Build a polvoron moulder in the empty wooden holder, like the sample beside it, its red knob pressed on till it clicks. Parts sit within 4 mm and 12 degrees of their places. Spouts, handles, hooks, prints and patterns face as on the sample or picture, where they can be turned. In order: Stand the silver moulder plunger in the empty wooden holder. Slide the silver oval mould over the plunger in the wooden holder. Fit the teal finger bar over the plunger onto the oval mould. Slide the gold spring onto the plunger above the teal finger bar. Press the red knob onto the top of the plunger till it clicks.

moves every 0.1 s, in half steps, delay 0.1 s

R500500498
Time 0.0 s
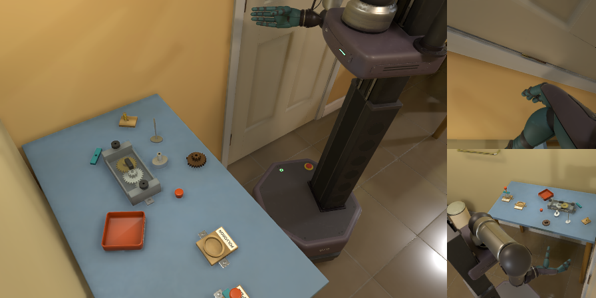C549 R543649547412484456453536581096t515488623i521606624m504606625r487607622l472604602e603568573

B503500505
B510501516
B521503533
B531505548
B538506561
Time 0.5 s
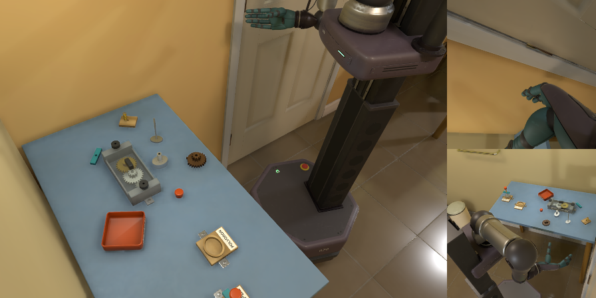C549 R536649540414483451448536578096t515488623i521606624m504606625r487607622l472604602e596568571

B543507569
B545508573
B545508572
B542508568
B536506559
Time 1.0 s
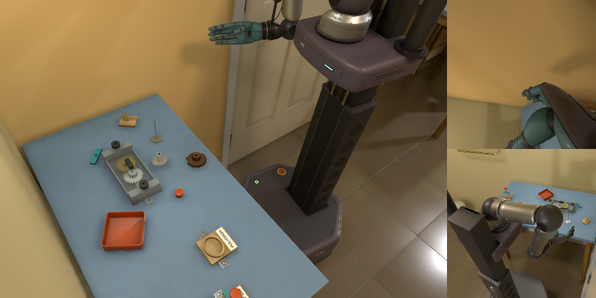C549 R506650506429484431431536563096t515488623i521606624m504606625r487607622l472604602e559568552

B528505546
B518503530
B508501514
hold
R504498502
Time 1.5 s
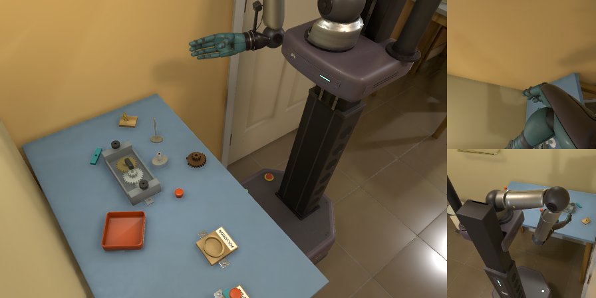C549 R495650487438484423424536554096t515488623i521606624m504606625r487607622l472604602e539568536

hold
hold
hold
hold
hold
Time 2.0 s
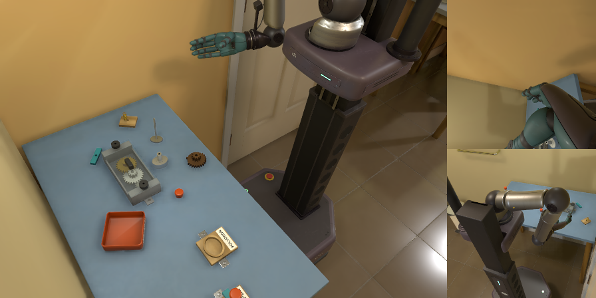C549 R496650488438484423424536554096t515488623i521606624m504606625r487607622l472604602e539568537

hold
Ri499500500m500495500r500499500
Ri497500500m500471496r500482501l500495503
Ri495500500m501447477r501452490l503467506
Ri495500500m502448460r502438461l507440489
Rm502469456r502457449l507443460
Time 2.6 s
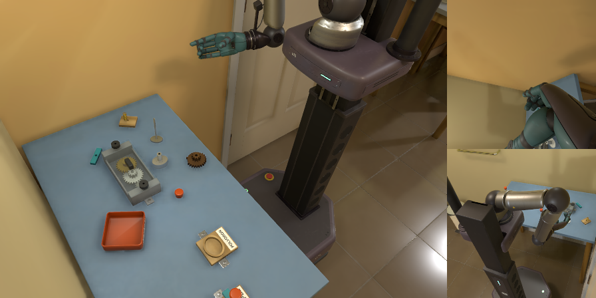C549 R496650488438484423424536554081t515488623i517605624m505563612r488570618l474582609e539568536

Rm501490472r501483462l502471455
Rm500499489r501498481l500496471
Rm500500496l500502489
Rr500500495l501500496
hold
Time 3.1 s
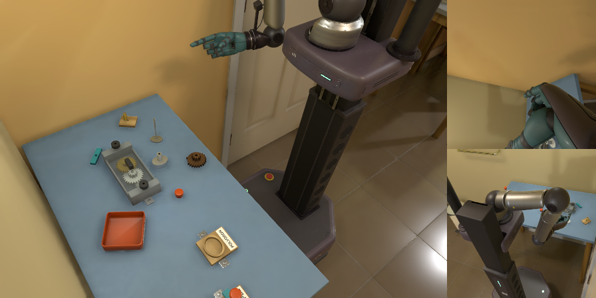C549 R496650488438484423424536554072t515488623i515605624m506544575r490540568l478539562e539568536

R497504496t500509502i500485502
R483514488t500512502i500483502
R474522481504498500500t500513501i500485501
R472522480512494497500t500510500i500489500
R474518483523490497500t500509500i500489500
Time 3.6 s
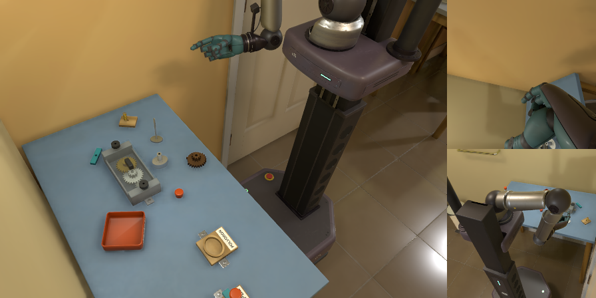C549 R493652486438484423423535554050t515501625i515588626m506544574r490540566l479539560e537570536

R476514485531486496500t500510500i500489500
R474516483537482494500t500510500i500489500
R468520480539482495500t500509500i500487500
R461524475541482495500t500509500i500494500
R455528472539482495500t500509500i500494500
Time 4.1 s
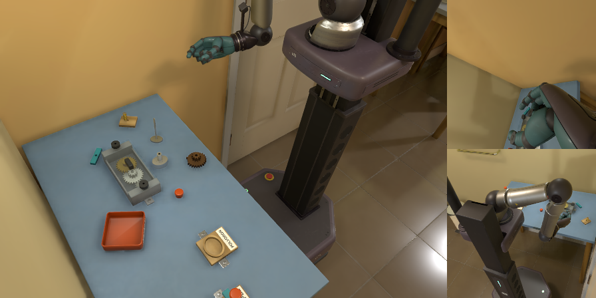C549 R487657482448506415418525552027t515515625i515570626m506544574r490540566l479539560e531565530

R455530470539480495500t500510499
R457526473539480495500t500506499i501490498l500500499
R463524475541482495500t500502500i500498500
R465522476541482495500t500503499i500497499
R465522476541482495500t501515496i502488496m500500498r500501498l501501498
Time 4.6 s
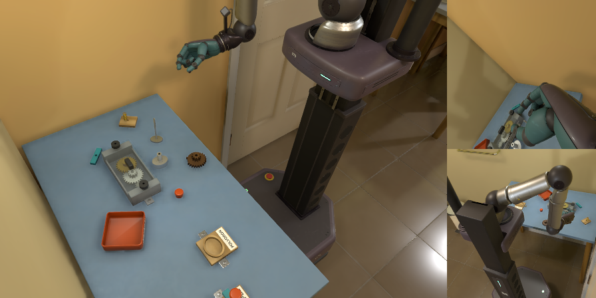C549 R478664476461534414412514546014t515525624i516563625m506544574r490540566l478539559e523560518

R463522475541482495500t500503500i500502500m500500501r500501500l501500500
R463522475541482493500i499506501r500500501
R463524473541482493500
R465522474539482495500
R465522474539482495500
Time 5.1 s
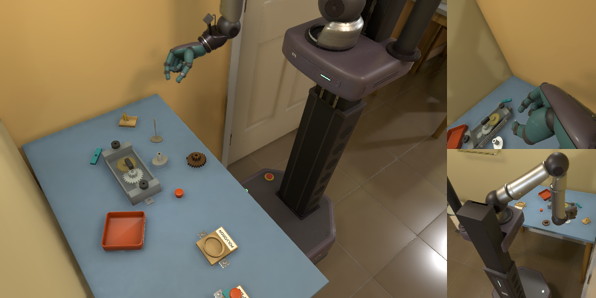C549 R470671471475560424407506536011t515529624i516564625m506544575r490540566l479539559e517554505

R467520476539480495500
R469520474541480495500
R467522474541482495500
R461528469541482495500
R456532466539482495500
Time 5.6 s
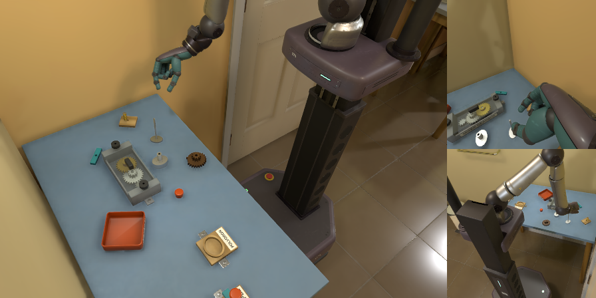C549 R463677467487581442403501523011t515528624i515565625m506544575r490540566l479539559e512550491

R462532467535482496500
R471530472529486497500
R483534478518492498500
R490532483
R497524490
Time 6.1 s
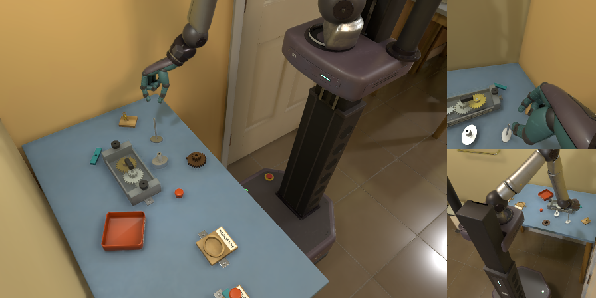C549 R456684461495592460401500512011t515528624i515565625m506544575r490540566l479539559e507553476

hold
hold
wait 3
R504498500
hold
R504496500
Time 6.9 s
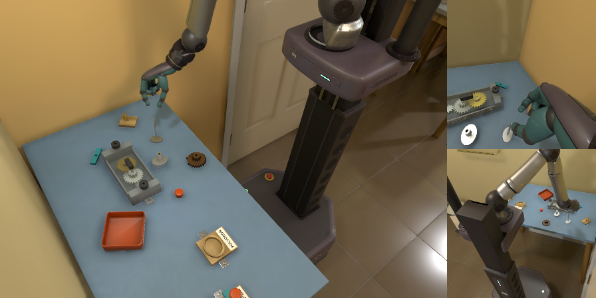C549 R455687460495592461401500512011t515528624i515565625m506544575r490540566l479539559e505555474

hold
hold
hold
R502518500t500502500i500498500
R502538500t500504499m500500499r500500499
R500558500t500502500r500501500
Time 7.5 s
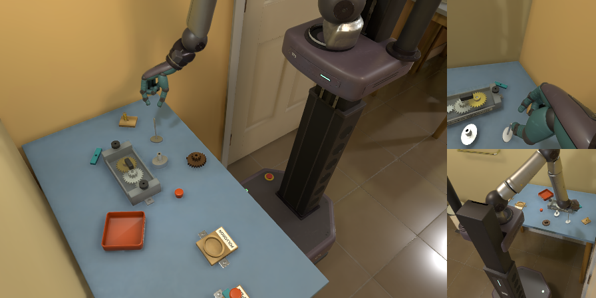C549 R455687460495592461401500513011t515529624i516565625m506544575r490540566l479539559e505555474

R500564498500502500500t500504499i500498499
R499560494t500498500i500501500
R501552492t500502499i500497499r500500499
R501536490t500504499i500495499m500500497r500500497l500500498
R501522492t500502501i500498501m500500501r500499500l500500501
